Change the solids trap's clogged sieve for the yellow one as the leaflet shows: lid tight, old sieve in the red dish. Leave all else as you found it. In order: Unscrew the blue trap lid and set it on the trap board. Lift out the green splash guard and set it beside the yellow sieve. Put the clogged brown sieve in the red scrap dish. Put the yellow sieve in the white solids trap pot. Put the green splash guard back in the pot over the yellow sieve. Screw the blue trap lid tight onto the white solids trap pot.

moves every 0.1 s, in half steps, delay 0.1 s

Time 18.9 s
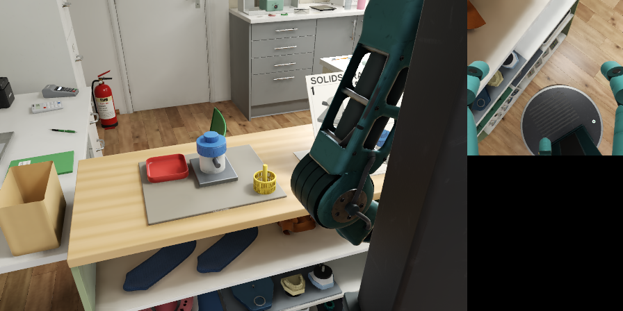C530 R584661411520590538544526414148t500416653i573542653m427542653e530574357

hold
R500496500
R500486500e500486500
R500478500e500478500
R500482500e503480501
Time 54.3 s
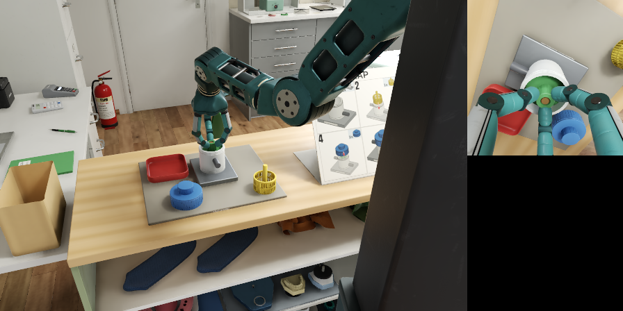C530 R482617477500600500522500402019t500483652i515509652m485509652e529562410

R502444496
R504432492
R515446473
R532482444t500508496i490495495m511494494
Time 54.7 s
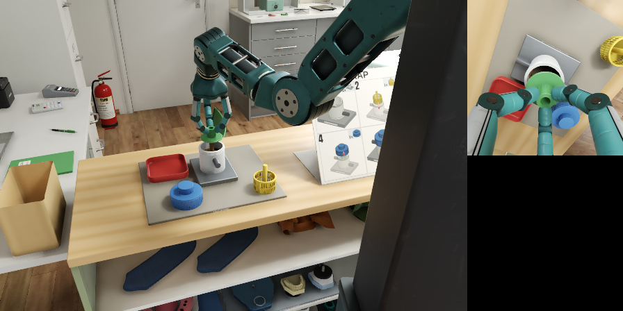C530 R482605477500600500522500402019t500483652i515509652m485509652e529561411

R546522421t500509496i489494494m512493493
R548548417t500510495i487494493m514492492
R545564424m514492493
R539576433t500508496i490495495m512493494
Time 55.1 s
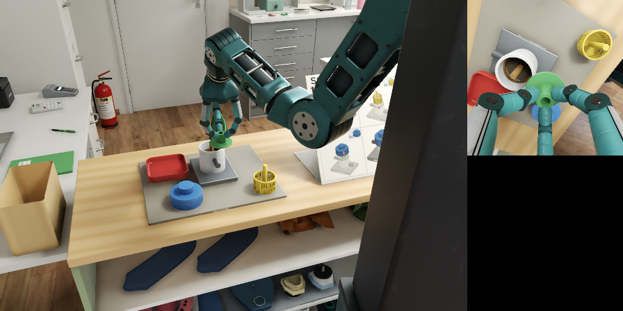C530 R490607463500600501522501402018t500483652i515509652m485508652e537569399

R534582443t500506497i492496496m510494495
R526588453i492496496
R520582465i492496496m510494495
R511570481i491496496
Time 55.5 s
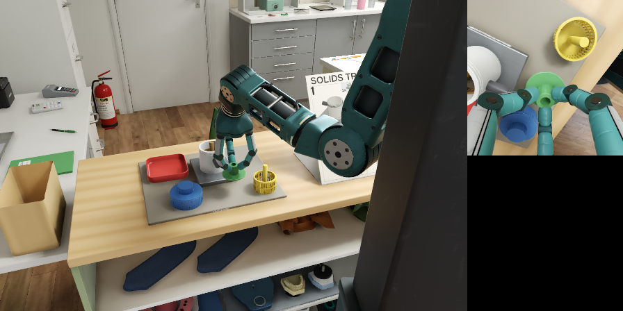C530 R497623451500600500522500402019t500482652i515509652m485509652e548575387

R504550492
R502532499
R500516500i491496496
R500506500i491496496
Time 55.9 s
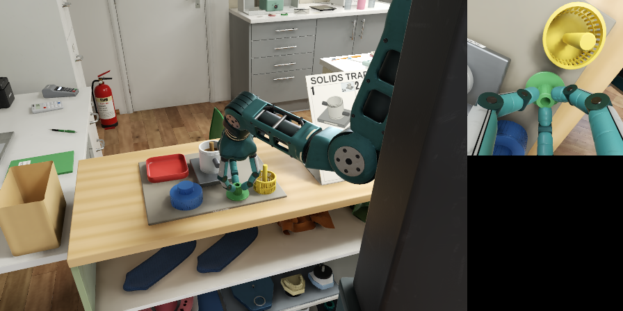C530 R499635448500600500522500402019t500482652i515509652m485509652e550576385

Ri491496496
Ri491496496
Ri491496496
R500502500t500503499i496498498m505497498
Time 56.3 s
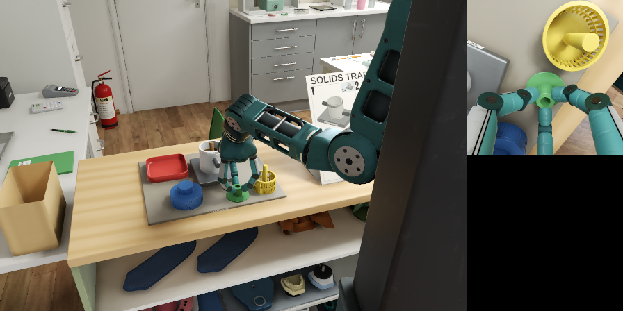C530 R499635448500600500522500402019t500482652i515509652m485509652e550576385

Rt500501500i499500500m501500500
Rt500499500i501500500m499500500
Rt500498500i501501500m499501500
Rt500498500i502501500m498501500
Rt500497500i503501500m498501500
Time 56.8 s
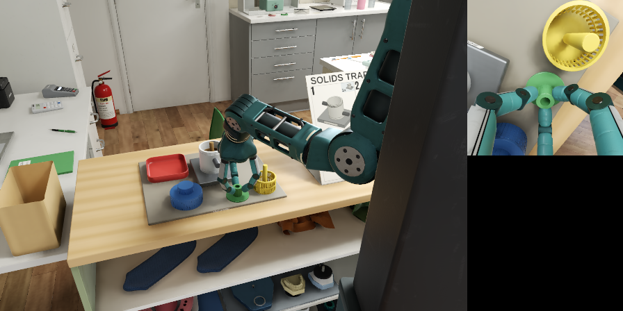C530 R499636448500600500522500402022t500480652i517510652m484509652e550576385

Rm498501500
Rt500498500i502501500m497502500
hold
Rt500499500i501501500
R500490500t500499500
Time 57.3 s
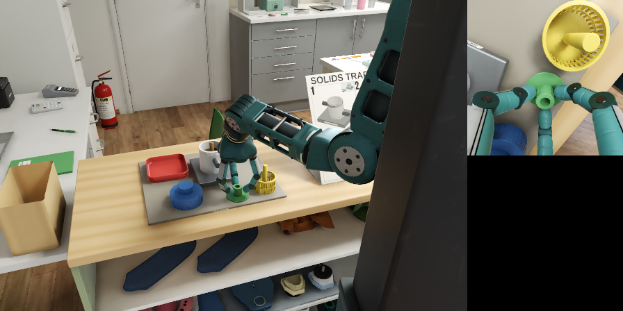C530 R499636448500600500522500402029t500477652i520511652m480511652e550576385

R500474500
R496456505
R492442513
R482434531
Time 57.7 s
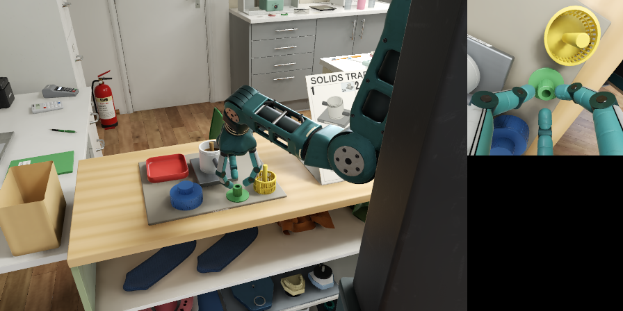C530 R498629448500600500522500402030t500476652i520512652m480512652e550576385

R471434553
R459438571
R453448580
R454460582
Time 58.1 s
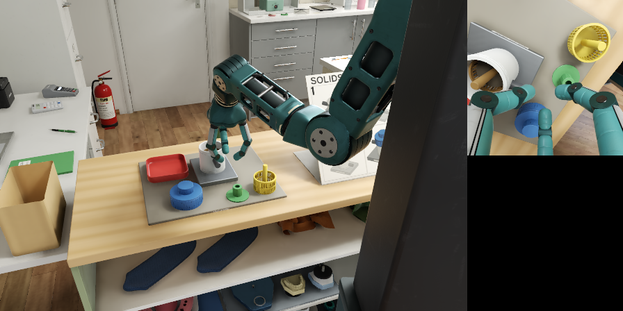C530 R492616460500600500522500402031t500476652i520512652m480512652e542572394

R454470579
R462482565
R474494547
R486502526
